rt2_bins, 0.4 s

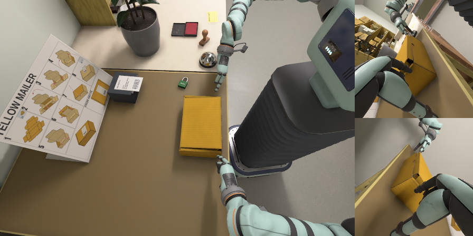R 388 -120 71, 25 18 -95, 32 92 25, 55, tips 13 -7 104, 13 84 105, 6 37 63. L 458 240 68, 15 -26 -95, 6 97 -25, 61, tips 13 11 103, 13 -89 103, 5 -37 62. Base. Camera 568 319 680, 1 -44 -90, -99 12 -7

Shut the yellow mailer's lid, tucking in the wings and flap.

0 128 129 128 128 128 128 81 128 128 128 128 128 128 128 128 128 129 128 128 128 128 128 62 128 128 128 128 128 128 128 128 128 128 128 128
